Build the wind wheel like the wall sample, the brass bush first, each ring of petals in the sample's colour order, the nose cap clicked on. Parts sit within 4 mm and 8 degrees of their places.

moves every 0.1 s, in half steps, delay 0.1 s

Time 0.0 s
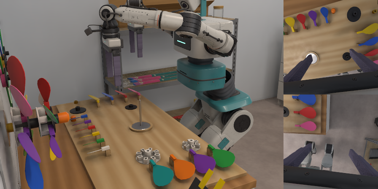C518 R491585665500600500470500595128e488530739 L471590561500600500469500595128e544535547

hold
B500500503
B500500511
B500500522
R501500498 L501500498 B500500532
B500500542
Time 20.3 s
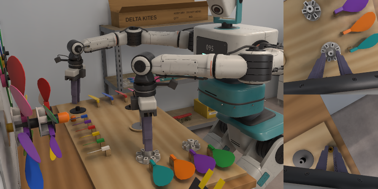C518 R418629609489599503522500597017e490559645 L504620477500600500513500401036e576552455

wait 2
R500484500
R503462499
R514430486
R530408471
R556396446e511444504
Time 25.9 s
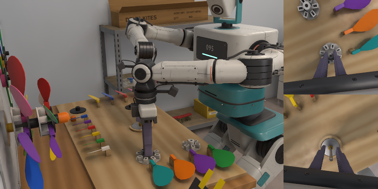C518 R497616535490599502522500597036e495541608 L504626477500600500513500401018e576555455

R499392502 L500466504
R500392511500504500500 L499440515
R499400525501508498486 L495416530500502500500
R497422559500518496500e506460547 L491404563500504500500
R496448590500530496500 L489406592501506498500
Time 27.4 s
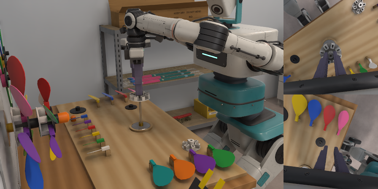C518 R494603607502600495587500549022e512551685 L497595535500600499499499400018e552537485

R498576544498516499500 L498500499
R500548517500506500500
R499524504
hold
hold
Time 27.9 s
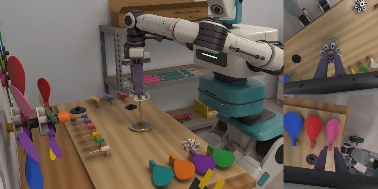C518 R493619616503600494592500540022e517557690 L497595535500600500499500400018e552537485

hold
hold
R500508500 L501506498
R499516502 L501510498
R500520500 L500514500
R500518500 L500518500
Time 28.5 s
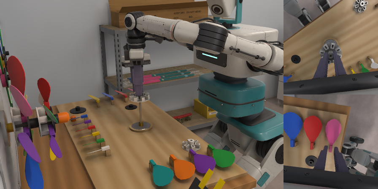C518 R493621616502600495592500540022e517558690 L497596535500600500499500400018e552538485

R500514500 L500536500
R500508500500500500486 L500558500
L500568500
L501568498
L501566498
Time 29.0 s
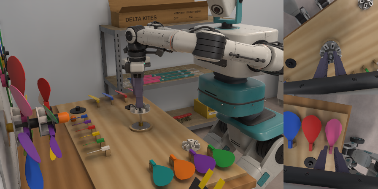C518 R493623616502600495592500540019e517558690 L497611535501600500499500400018e551545482

L500562500
L500542500
L500520500500500500520
R500500500500500500497
L500502500
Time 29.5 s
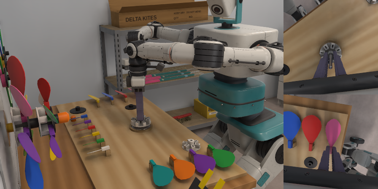C518 R493623616502600495591500540008e517558690 L497621535500600500499500400018e550549482

hold
hold
hold
hold
hold
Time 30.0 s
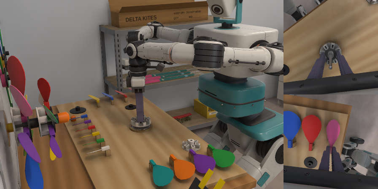C518 R493623616503600495591500541007e516558690 L497621535500600500499500400038e550550482

L500484500
R499498502 L500462500
R500484500 L500434500
R499464497 L500412500
R499434485499490502500 L500404500
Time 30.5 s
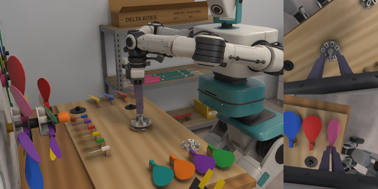C518 R493619616502600495592500540007e516557690 L497607535500600500499500400038e551543483

R500410466500474500500e471458468 L501414498
R501398434502450501500e451434437 L508442490500504500500
R500398404502428501500 L520470480500512500484
R501410383502412501500 L543488454500526500500
R502430375501406503500 L566498431499538502500
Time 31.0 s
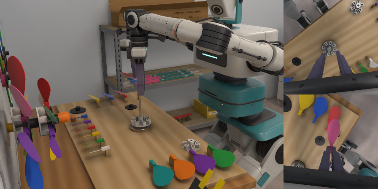C518 R493593595504600497558500582007e503541670 L502593529500600500488500401038e556537478

R503460371501404503500e455458370 L580500417501546503500
R501486370499404502500e465476372 L587500411502550501500
R499498371497404501500e474492375 L589502410500552500500
R499502371497404503500e484500372 L591502410500552500500
R499502371497404503500e495504370 L592504408502552501500
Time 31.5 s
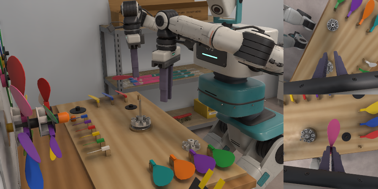C518 R494588560503600501470500595007e494535633 L526593505497600501444499417022e581543454

R499504371497404503500e506508374 L590514408503552499500
R497510375497408503500 L590540408503552499500
R497522388496416505500 L589566411503550499500
R497550416495438502500 L575586424500544500500
R495578449495462502500 L560592441500534500500
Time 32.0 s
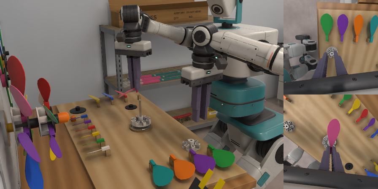C518 R495593529502600501410501545007e498540602 L550607481497600505413499451022e616557443

R493596478497482501500 L536572466501520498500
R496596494499494502500 L516546485501510498500
R497574501 L504522495
R499548502
R500522500
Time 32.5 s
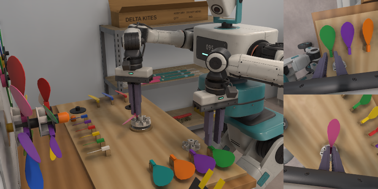C518 R494614526501600500407501537007e495551601 L555618476498600506408500460022e625562444

R498506499
hold
hold
R500504500 L497510501
R502508501 L496518500497500501500
R502512501 L497520501
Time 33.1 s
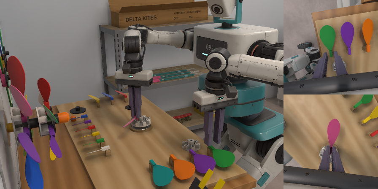C518 R494615526500600500407501537007e495551601 L554620476498600506408500460022e624562444

R502512501 L500518500
R500512500 L500514500
R500512500 L500508500500500500486
R500512500
R500512500
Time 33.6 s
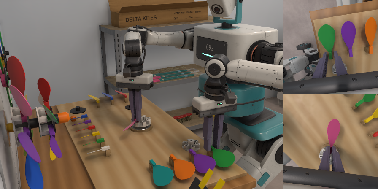C518 R494619526501600500407501537007e495553601 L554623477498600505408500460022e624563444

R500508500
hold
hold
hold
hold
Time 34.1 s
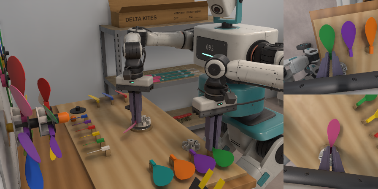C518 R494620526500600500407501537007e495554601 L554623477497600505408500460009e624563444

hold
hold
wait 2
R500500500499500502506
hold
hold
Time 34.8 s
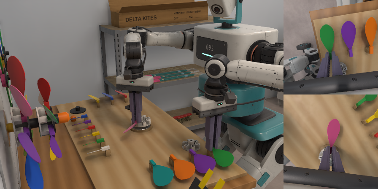C518 R494620526500600499407500537007e495553602 L554623477497600505408500460008e624563444

hold
hold
hold
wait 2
R500482500 L500484500
R499468502500502500500 L500464500e497486501
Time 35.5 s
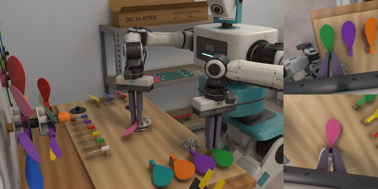C518 R494620526500600500407500537013e495553602 L554623477498600505408500460008e624563444

R494466511500512500500 L497446503500496500500e489480500
R481476527501526498509 L491442512500488500500e481480499
R461486558501552498500e484484554 L471462536500464500500
R443496583501578498500 L450484560498440499500
R437502594501590498500 L437498577499422497500
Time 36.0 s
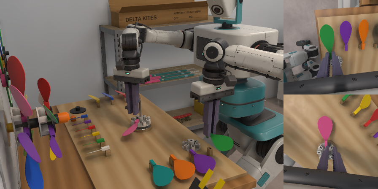C518 R488613535500600500422500563013e492549613 L550611482496600504418499443008e614557443

R436502596503590497500 L430502585499412497500
R436500598503594497500 L427500592501406498500
R432500603501598496500 L423498597500402500500
R429500606501600496500e502496586 L420500600500398500500e376468563
R429500606501602496500 L419500602501394498500
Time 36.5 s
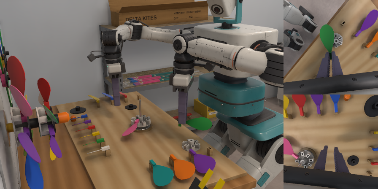C518 R469613563503600499502501600022e490549637 L530611507497600500490500400008e579549454

R427500605501604498500 L418500604501394498500
R425500609499604497500 L418500606501394498500
R433502599499594497500 L422500601502398501500
R444508582500578500500 L427504592502404501500
R463518554500554500500 L444512571504426501500
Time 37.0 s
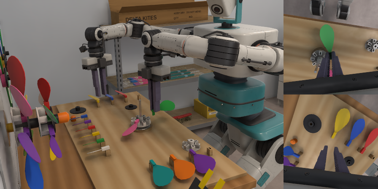C518 R450614591504600495582500557022e493551655 L508611535501600499577499437008e552545480

R481528527500526500500 L464524544502456501500
R493524506502508501500 L482522519501478503500
R498510499502502501500 L493510506501492503500
hold
R500500500
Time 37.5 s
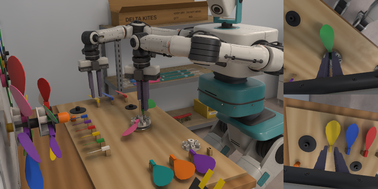C518 R446618596503600495592500540022e494553657 L501615544501600500593499463008e548546486

hold
hold
R501508496 L501504498502500501500
R503516493 L501508498
R502520494 L501510498
R501518498 L500510500
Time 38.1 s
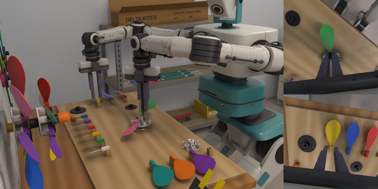C518 R447621596503600495592500540022e493554656 L501616544500600501593500463008e549547485

R500514500e503498503 L500512500
R500508500500500500486 L500514500
L501514498
L500512500
R500500500
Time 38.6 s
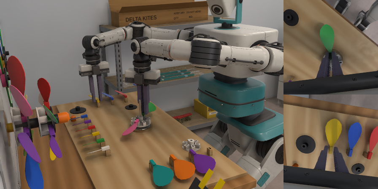C518 R447623595503600495592500540009e493554656 L501620544500600501593500463008e548549485

L500502500
hold
hold
hold
hold
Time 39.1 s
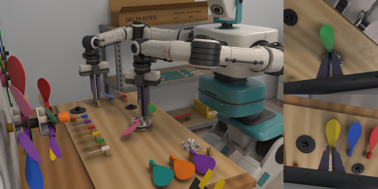C518 R447623595502600495591500540009e493554656 L501620544500600501593500463008e548549485

L500500500500500500505
hold
hold
hold
hold
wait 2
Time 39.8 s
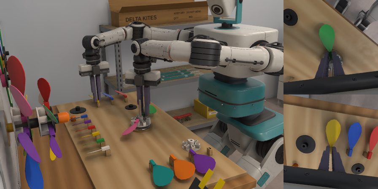C518 R447623595502600495591500540008e493554656 L501620544500600501593500463013e548549485

hold
hold
R500486500 L500482500
R503468499 L500460500
R511452489 L500430500
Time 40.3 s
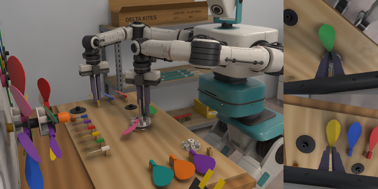C518 R447621595503600495592500540008e494552656 L501617544500600501593500463013e549547485

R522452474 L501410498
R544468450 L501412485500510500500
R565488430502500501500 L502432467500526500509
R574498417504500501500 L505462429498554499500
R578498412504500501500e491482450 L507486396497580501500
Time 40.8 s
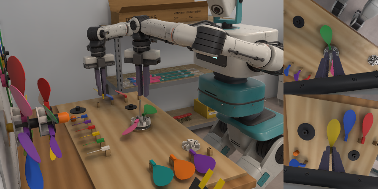C518 R458613583502600496592500540008e492548650 L501597538500600501586500450014e553539481

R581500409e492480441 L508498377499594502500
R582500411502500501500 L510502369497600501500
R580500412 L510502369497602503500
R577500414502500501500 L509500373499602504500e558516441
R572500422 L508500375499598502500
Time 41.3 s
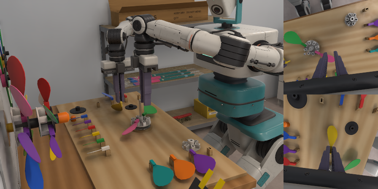C518 R480613558500600499592500540006e491544631 L504596504498600500513500401022e569545462

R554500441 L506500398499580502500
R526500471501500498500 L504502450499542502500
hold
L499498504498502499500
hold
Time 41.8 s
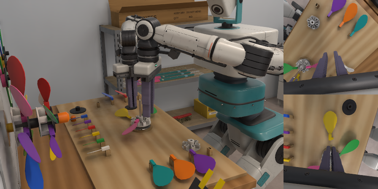C518 R490613548500600500592500540006e492543623 L505596487496600502467500405022e574548457

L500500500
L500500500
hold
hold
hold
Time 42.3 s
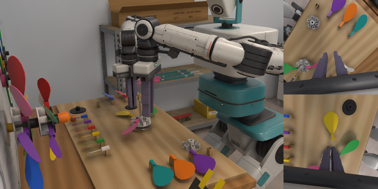C518 R489613548501600500592500540006e491543623 L505596487497600501467500406022e574548457

hold
R495504509500500500540
R487510519500500500540
R483512522500500500540
R485512522500500500540
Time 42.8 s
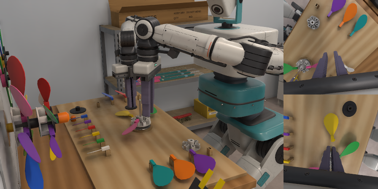C518 R488614551501600500592500540006e491544627 L505596487497600501467500406022e574548457

R485512522500500500540
R486510520500500500523
R491506512
hold
R500500500
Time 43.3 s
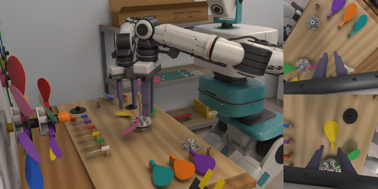C518 R484617555501600500592500540046e490546630 L505596487497600501467500406022e574548457

hold
hold
hold
hold
R500500500502496494500 L501500481500516500500
R501500498505492487469 L503504456500534500500
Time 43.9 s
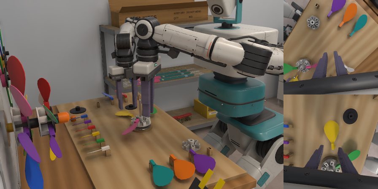C518 R484617556502600500591498541050e490546630 L505596485497600501463500407022e575548457

R501500496507488475500 L506522421501558503500
R501500498511482466500 L509544397501580503500
R501498498515478461500 L510572393502584501500
R501498498517476459500 L508592405502576501500
R501506498518478464500 L505580436501550503500
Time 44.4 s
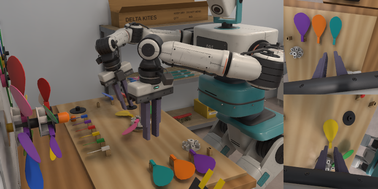C518 R485616555533593515576465554019e491553615 L507611460498600505413501450022e582557451

R498516499518480468500 L502552471499524502500
R497526501512486479500 L501524492
R497534501506494489500
R497524501 L499500502500500500500
hold
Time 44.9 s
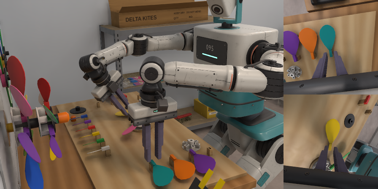C518 R485622555547584527562446557019e495561598 L507619456497600506408500460022e584560450

hold
hold
R501508503499500504500
R506514507498500506500
R507516509
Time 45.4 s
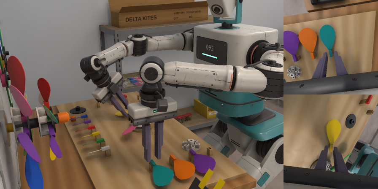C518 R485624555545585527564449558019e494561601 L507619456498600506408500460022e584560450

R506514507
R505512504
R504508501
hold
hold
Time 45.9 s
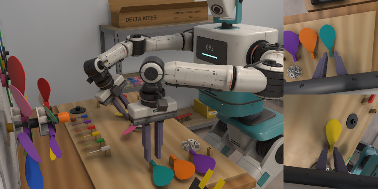C518 R486627556544586527564449558019e493562604 L507618456497600506408500460022e584560450

R499500502500500500489
hold
R500500500
hold
hold
hold
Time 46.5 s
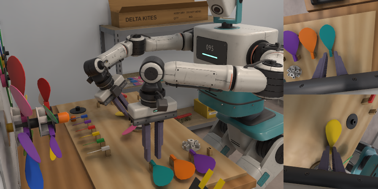C518 R486627557544586527564449558009e493562604 L507618456497600506408500460022e584560450

hold
hold
R500484500
R500464500e502472501
R501448496499502504500e502452505
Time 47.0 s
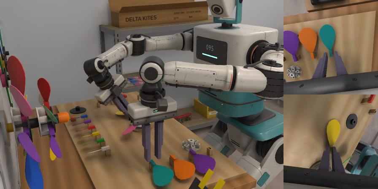C518 R486624557544586527564449558008e493559604 L507618456498600506408500460022e584560450

R506442489497504509500
R511460481492510521500
R516484474489516530500
R518496468486520537500
R520500465487522540500
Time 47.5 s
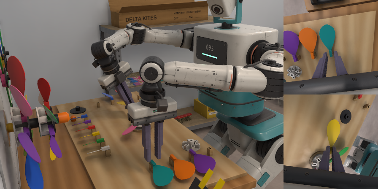C518 R489615552529594517577466554008e492547613 L507618456498600506408500460022e584560450

R519502466490522539500
R518502470492520538500
R512500479494514528500
R507500486496508516500
R502502494499504508500
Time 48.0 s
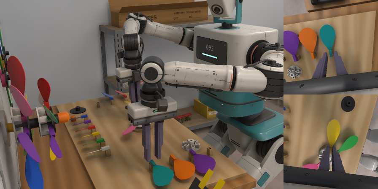C518 R493615544499600507591498541008e494539614 L508618456498600506408500460022e584560450

R501500498499502502500
hold
R500500500
hold
R499506502502500501500 L501508498500502500500
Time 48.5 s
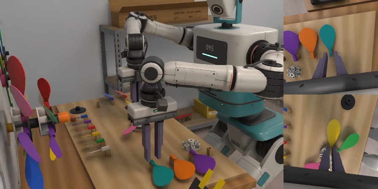C518 R494615544497600506592500540008e495538614 L507618456497600506408500460022e584560450

R499510502 L501516498
R500512500503500499500 L500520500
R500510500 L500518500
R500512500500500500500 L500514500
R500514500 L500508500500500500486
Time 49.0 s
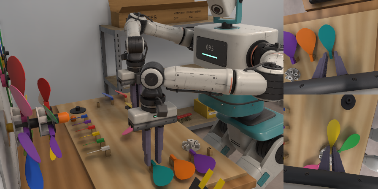C518 R494618544497600508592499540008e494540613 L507623456498600506408500461022e584562450

R500514500 L500504500
R500512500
hold
hold
hold
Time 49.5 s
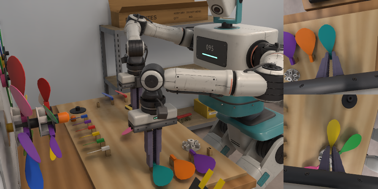C518 R494620544497600508592500540008e494541613 L507623456498600506408500460009e584562450

hold
hold
R500500500500500500505
hold
hold
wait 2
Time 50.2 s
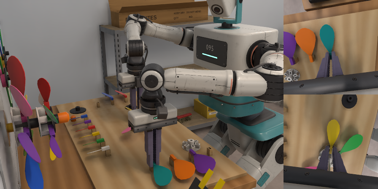C518 R494620544497600508592500540013e494541613 L507623456498600506408500460008e584562450

hold
hold
hold
R500486500 L500482500
R499472504 L500466500
R491468518 L500454506500498500500
